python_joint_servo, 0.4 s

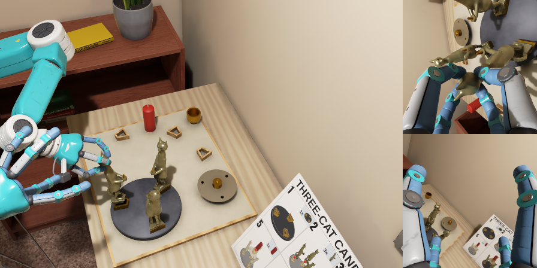R joints 61 68 -2 137 -109 62 -32, 404 -172 483, 74 67 -7, 63 -73 -25, 126, tips 0 -73 123, 72 0 123, 0 72 123, -72 0 123. L joints 101 31 -76 119 -127 101 -25, 453 23 225, 77 2 -63, -42 -73 -54, 18, tips 0 16 122, 15 0 122, 0 -16 122, -15 0 122. Torso joints 433. Base. Camera 555 -640 1024, 14 66 -74, 98 -18 2
right.servo_j([1.059, 1.190, -0.037, 2.382, -1.895, 1.085, -0.562])
right.gripper.move(0.126)
right.move_thumb(0.000, -0.073, 0.123)
right.move_index(0.072, 0.000, 0.123)
right.move_middle(0.000, 0.072, 0.123)
right.move_ring(-0.072, 0.000, 0.123)
left.servo_j([1.765, 0.537, -1.330, 2.084, -2.217, 1.757, -0.443])
left.gripper.move(0.018)
left.move_thumb(0.000, 0.016, 0.122)
left.move_index(0.015, 0.000, 0.122)
left.move_middle(0.000, -0.016, 0.122)
left.move_ring(-0.015, 0.000, 0.122)
torso.move(0.433)
base.move(0.000, 0.000, 0.000)

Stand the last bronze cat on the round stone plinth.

right.servo_j([1.056, 1.191, -0.035, 2.384, -1.896, 1.085, -0.562])
left.servo_j([1.784, 0.538, -1.364, 2.089, -2.220, 1.740, -0.419])
left.gripper.move(0.004)
left.move_thumb(0.000, 0.002, 0.115)
left.move_index(-0.003, 0.001, 0.111)
left.move_middle(0.003, 0.003, 0.112)
left.move_ring(0.001, 0.001, 0.114)
